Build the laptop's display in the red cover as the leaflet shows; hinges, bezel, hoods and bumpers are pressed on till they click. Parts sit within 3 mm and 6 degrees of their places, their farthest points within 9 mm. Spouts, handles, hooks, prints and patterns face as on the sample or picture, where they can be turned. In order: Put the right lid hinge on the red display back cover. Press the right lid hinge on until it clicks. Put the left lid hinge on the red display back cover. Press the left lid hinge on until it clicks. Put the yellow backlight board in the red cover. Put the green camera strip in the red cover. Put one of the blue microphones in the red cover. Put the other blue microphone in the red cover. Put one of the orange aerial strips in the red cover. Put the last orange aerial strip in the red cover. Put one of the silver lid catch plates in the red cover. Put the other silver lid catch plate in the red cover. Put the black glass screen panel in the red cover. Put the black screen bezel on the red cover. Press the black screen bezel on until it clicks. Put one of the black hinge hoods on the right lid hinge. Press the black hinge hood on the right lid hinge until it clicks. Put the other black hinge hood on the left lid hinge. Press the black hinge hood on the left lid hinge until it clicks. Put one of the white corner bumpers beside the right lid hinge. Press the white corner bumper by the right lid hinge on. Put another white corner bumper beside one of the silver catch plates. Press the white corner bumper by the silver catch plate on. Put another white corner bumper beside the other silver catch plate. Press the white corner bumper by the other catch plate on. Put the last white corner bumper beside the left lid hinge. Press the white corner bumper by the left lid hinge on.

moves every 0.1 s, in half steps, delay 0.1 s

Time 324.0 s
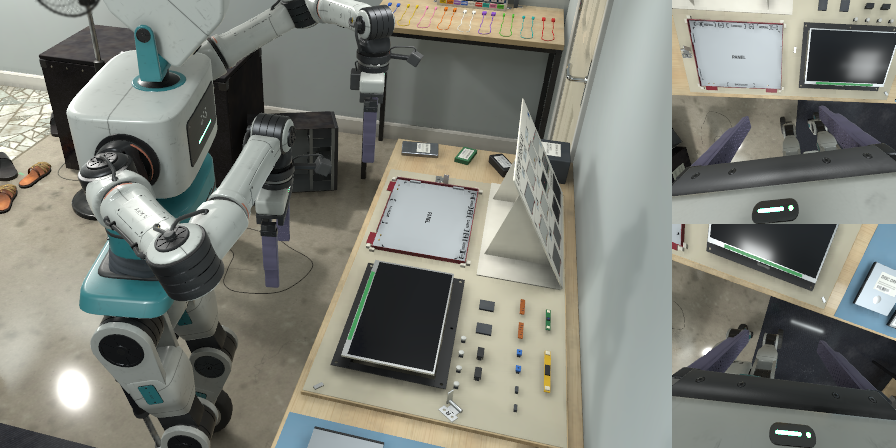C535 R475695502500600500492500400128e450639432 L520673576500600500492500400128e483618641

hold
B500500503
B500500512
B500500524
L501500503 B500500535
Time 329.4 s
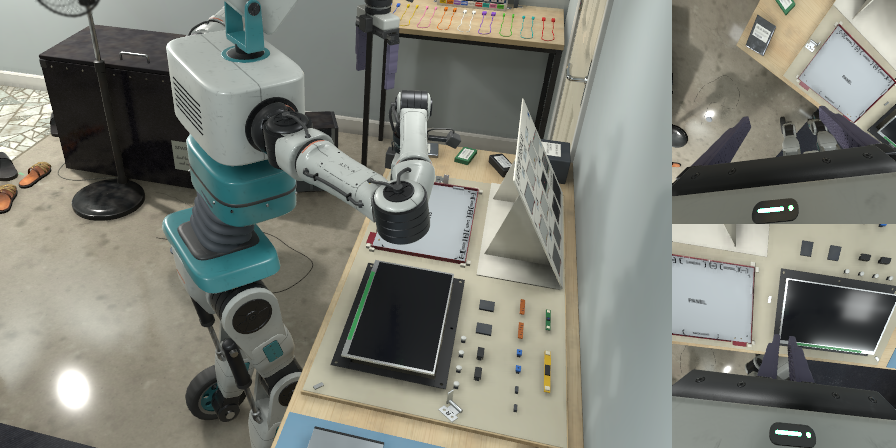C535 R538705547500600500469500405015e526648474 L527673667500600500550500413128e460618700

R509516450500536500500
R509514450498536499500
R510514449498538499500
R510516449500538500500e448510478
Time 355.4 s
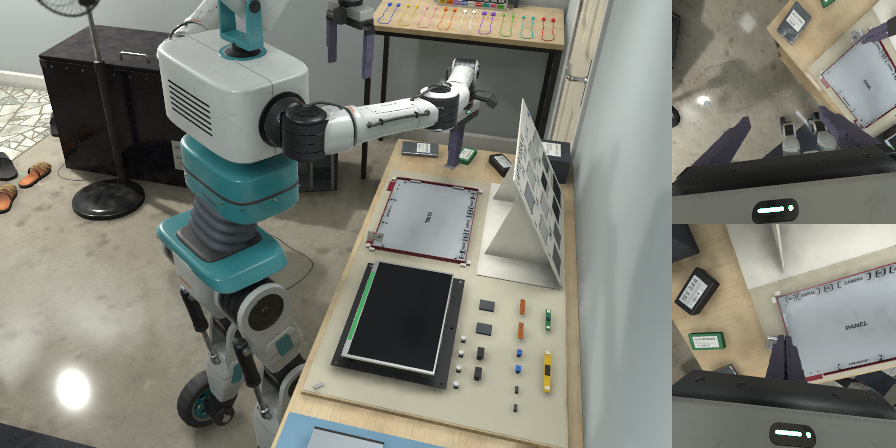C535 R582727650500600500434500425001e556653581 L511673682500600500564500423128e439618702

R481500501499538502500
R481500501499536502500 L500500500
R483500502500536500500
R484500500500536500500
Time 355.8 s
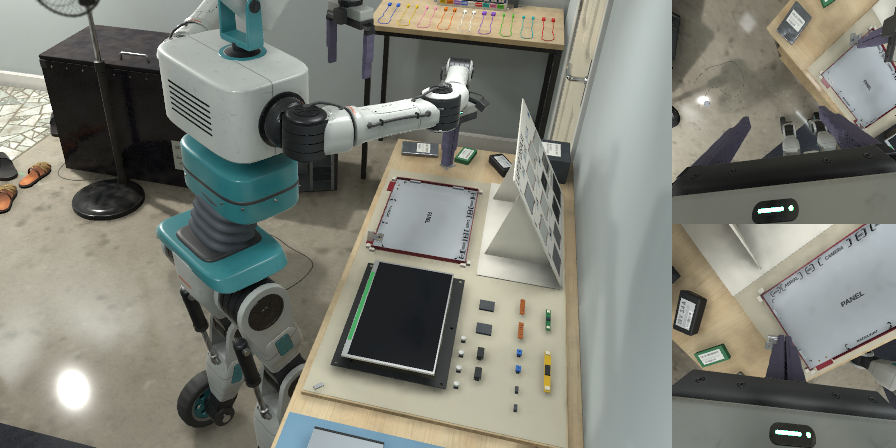C535 R578727651500600500416500446001e556652579 L511673682500600500564500424128e439618702

R482500499500536500500
R483500502500538500500
R483500502500538500500
R481500501500536500500
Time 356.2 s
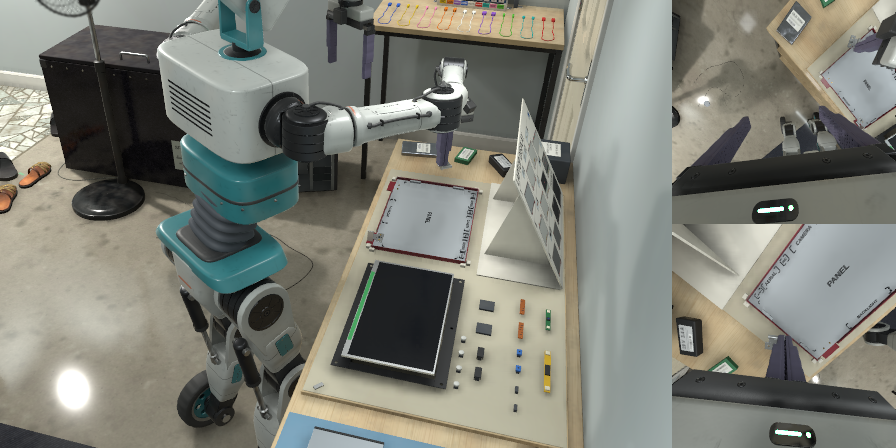C535 R574727651500600500404500473001e557652578 L511673681500600500564500423128e439618702

R484500500500536500500
R483500502500536500500
R483500502500538500500
R483500502500538500500
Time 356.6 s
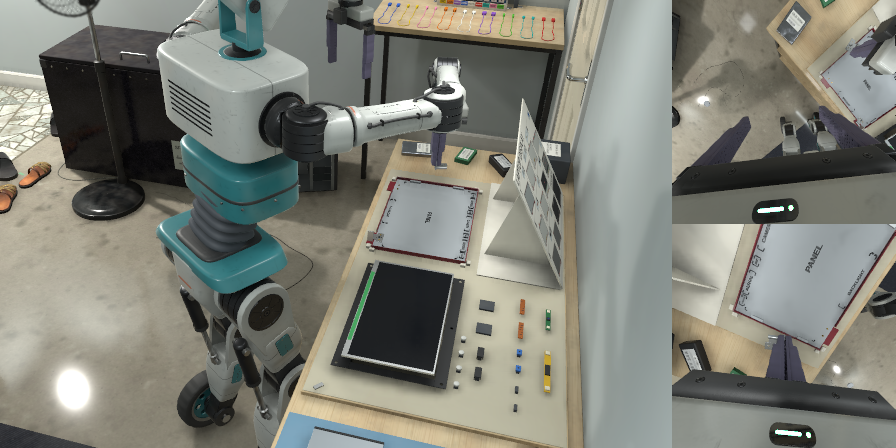C535 R570727651500600500400500501001e557652577 L511673681500600500564500423128e439618702

R484500500500536500500
R482500499499536502500
R483500502499538502500
R480500503500538500500
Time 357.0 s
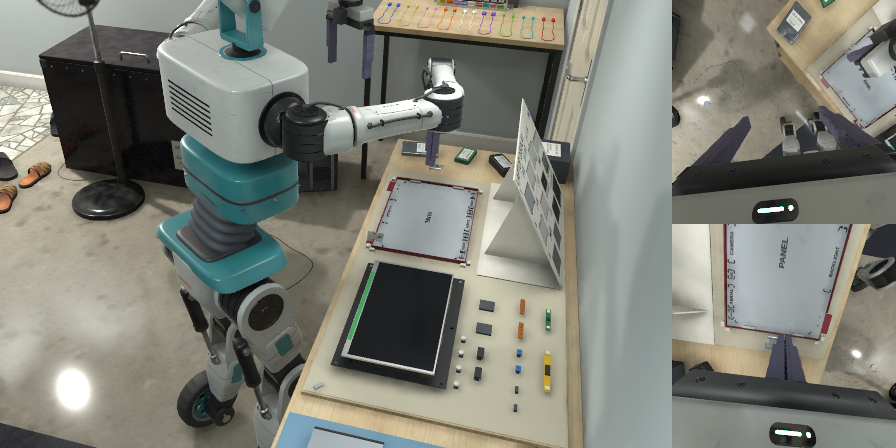C535 R567727651500600500404500529001e557652577 L511673681500600500564500423128e439618702

R481500501500536500500
R484500500500536500500
R484500500500536500500e501490498
R484500500500538500500
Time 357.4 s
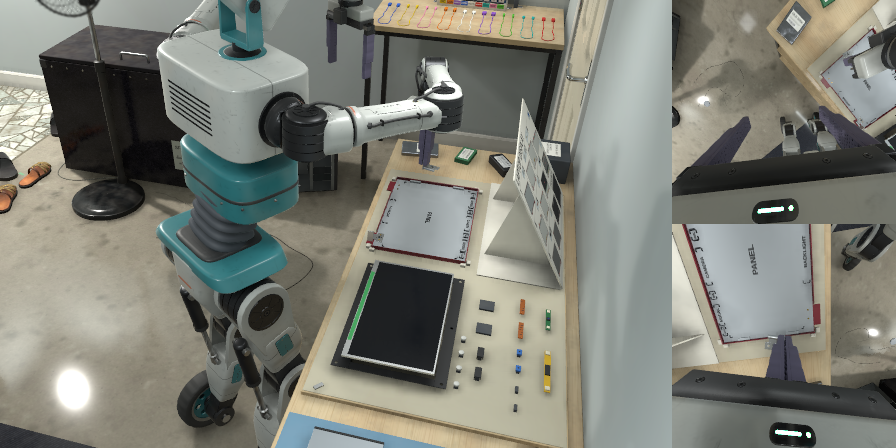C535 R562727651500600500416500555001e557652577 L511673681500600500564500424128e439618702

R483498502500538500500
R483500502500536500500
R483500502500536500500
R483500502500536500500
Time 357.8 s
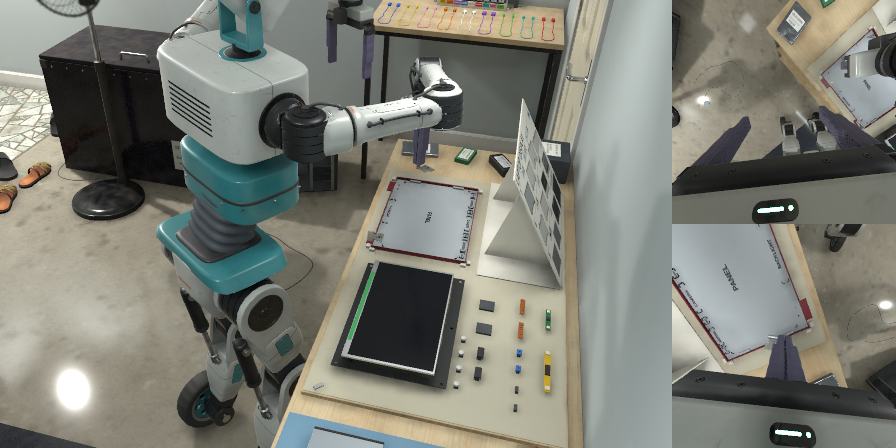C535 R559727652500600500435500576001e557650577 L511673681500600500564500423128e439619701

R481500501500536500500
R481500501500538500500
R484500500500538500500
R484500500500536500500
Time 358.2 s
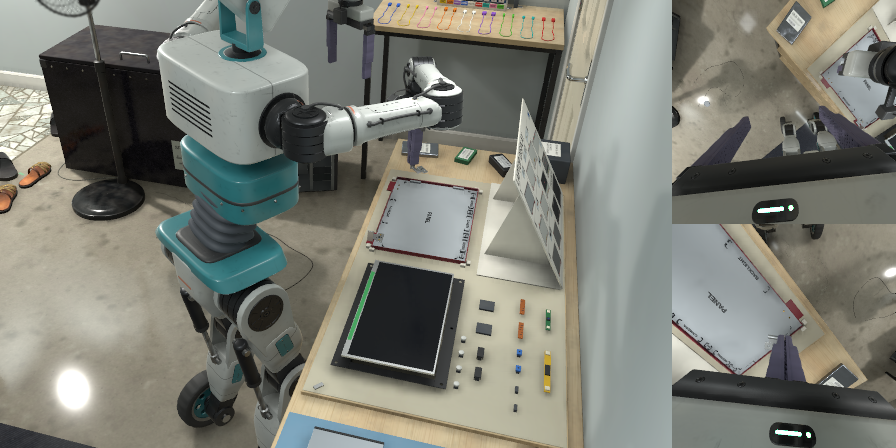C535 R555727652500600500460500592001e557650577 L511673681500600500564500423128e439619701

R483500502500536500500
R483500502500536500500
R481500501500536500500
R483498502500538500500
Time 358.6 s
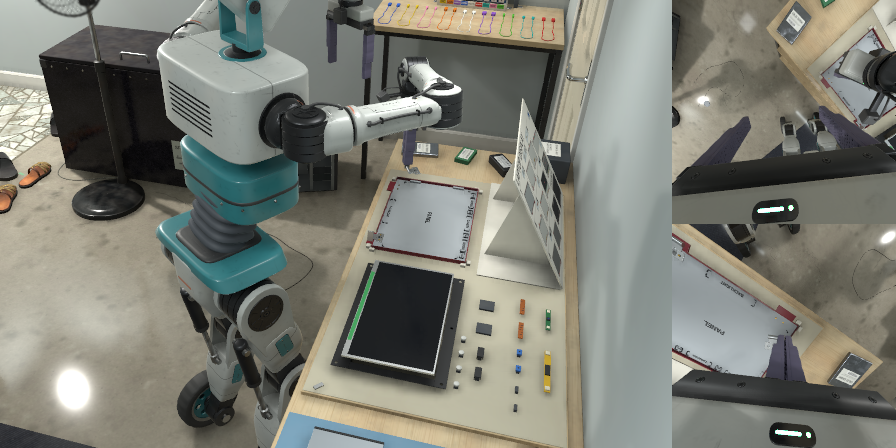C535 R551727652500600500487500599001e557650578 L511673681500600500564500423128e439619701

R483498502500538500500
R481502501500536500500
R478516502500534500500
R476530502499530502500
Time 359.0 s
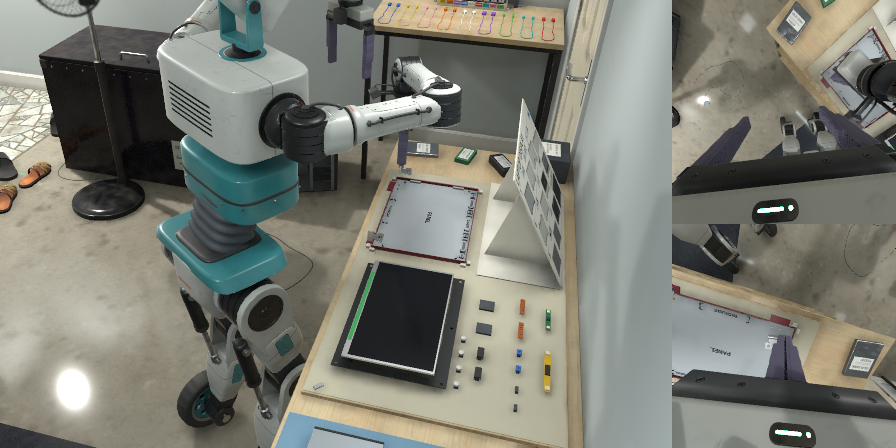C535 R547728652501600500515500599001e557650578 L511673681500600500564500423128e439619701

R479536504499518502500
R486536504
R490528501
R495516502
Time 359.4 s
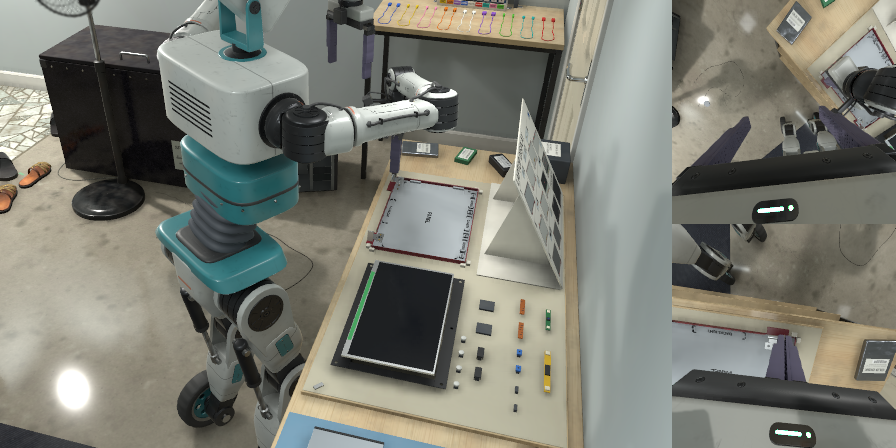C535 R543735653500600499526501596001e556653580 L511673681500600500564500423128e439619701

R497506501
R499502502
R500502500
hold
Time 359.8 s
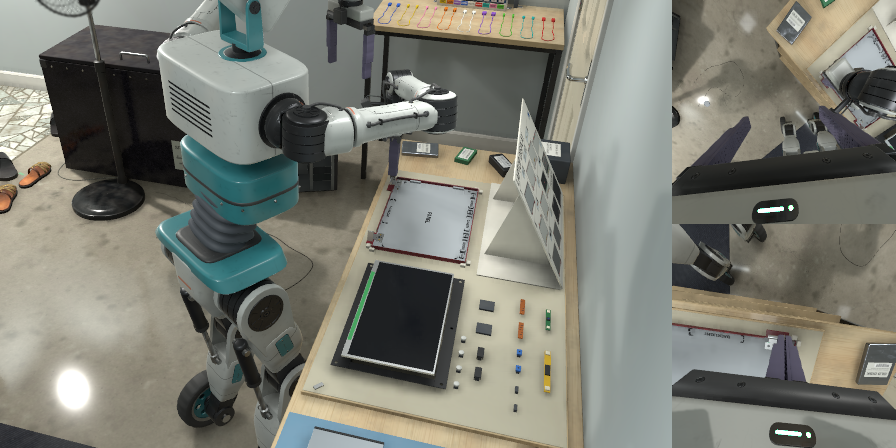C535 R542737653500600499526501597001e555655581 L511673681500600500564500423128e439619701

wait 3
R500508500
R500514500503500499500
R500514500
R501512498500500500500
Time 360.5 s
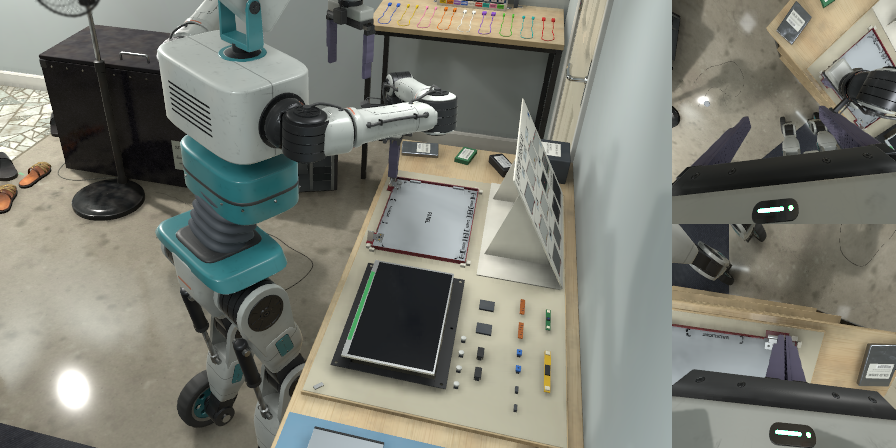C535 R542739653500600500526500597001e555655581 L511673681500600500564500423128e439619701

hold
R500502500
hold
hold
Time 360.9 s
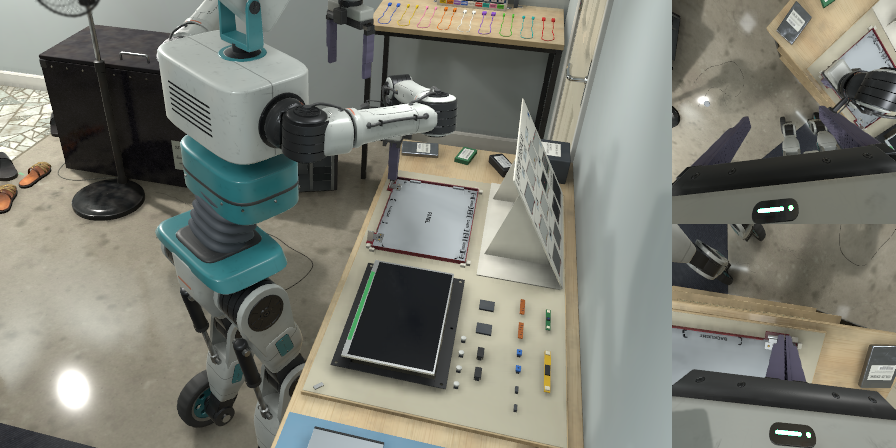C535 R542740653500600500526500597001e555656581 L511673681500600500564500423128e439619701

R500502500500500500526
hold
hold
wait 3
R507500495
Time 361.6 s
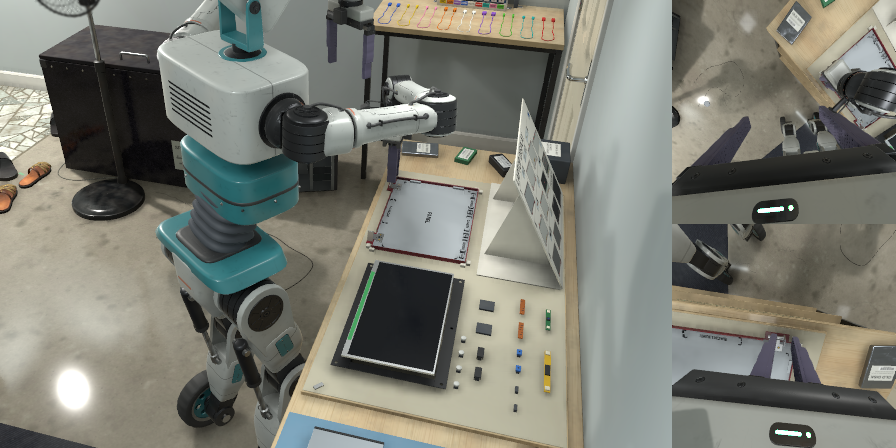C535 R542740653500600500526500597027e555656581 L511673681500600500564500423128e439619701

R520502488
R524504481
R516508475
R506512476
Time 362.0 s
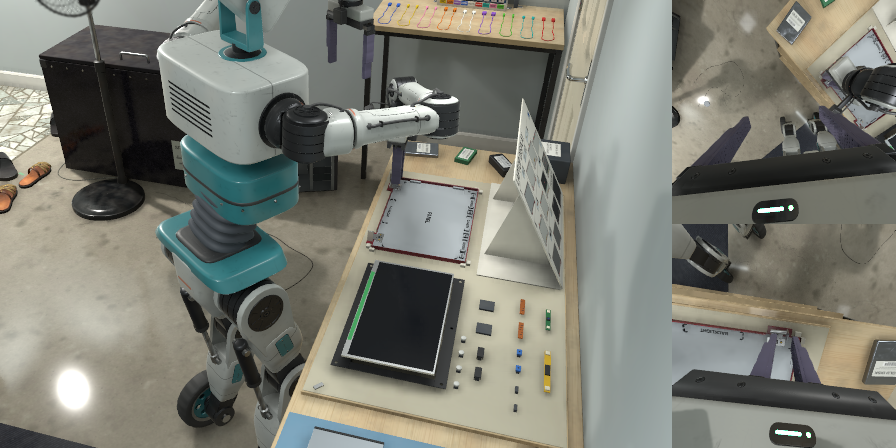C535 R546741651500600500526500597027e557656578 L511673681500600500564500423128e439619701

R501516487
R498518495
R501520498
R501522498
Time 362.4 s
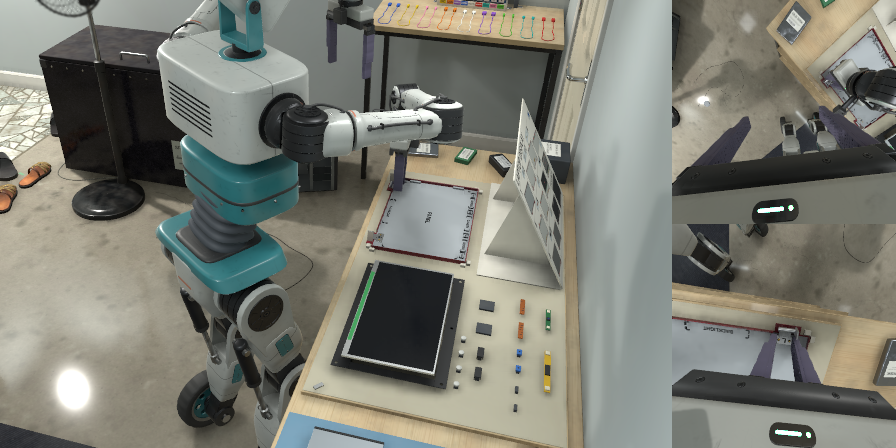C535 R546744647500600500526500597027e558658575 L511673681500600500564500423128e439619701

R501528498
R501532498
hold
hold
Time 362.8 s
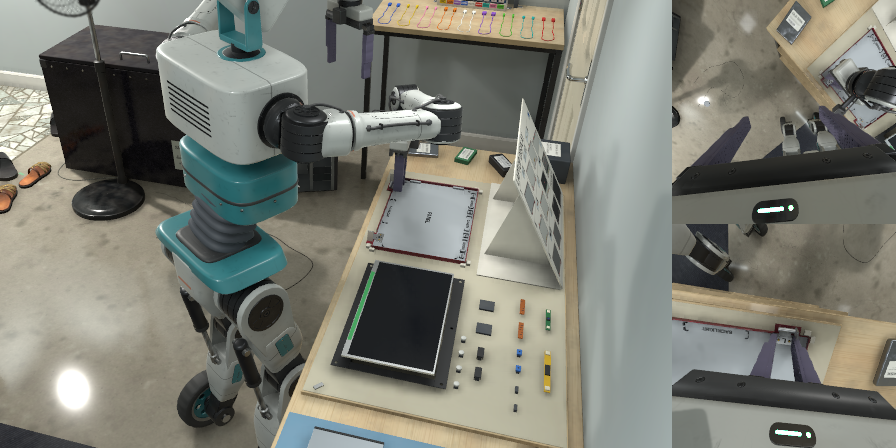C535 R546744647500600501526499597027e558658575 L510673681500600500564500423128e439619701

hold
R501512498
R501490498
R502456497
R501426494501496498513
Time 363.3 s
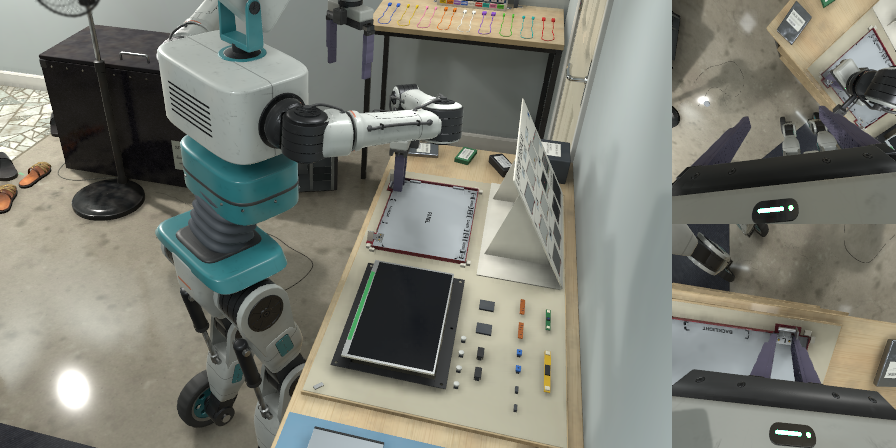C535 R547744647500600500526500597027e558658575 L511673682500600500564500424128e439619701

R506436469500484500500
R513464443500472500500
R518488432500464500500
R519498430499462502500
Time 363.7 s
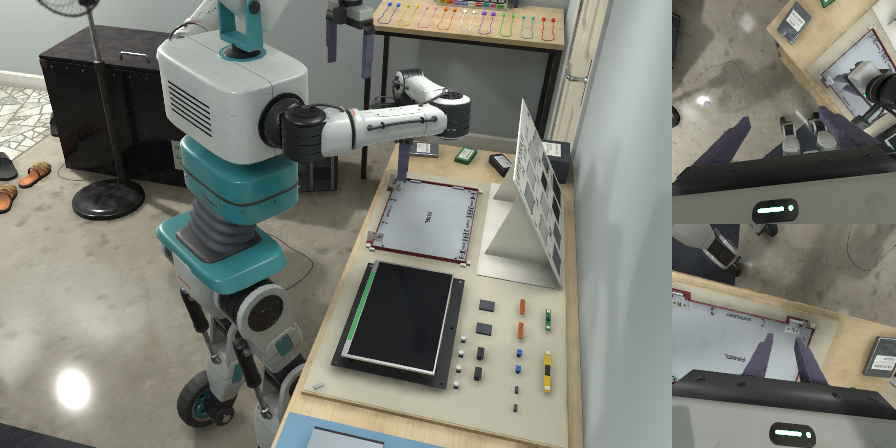C535 R548731640500600500515499599040e561651567 L511673682500600500564500423128e439619701

R517500429499464502500e513490432
R517500429500464500500
R519500430500464500500
R517502429497464501500
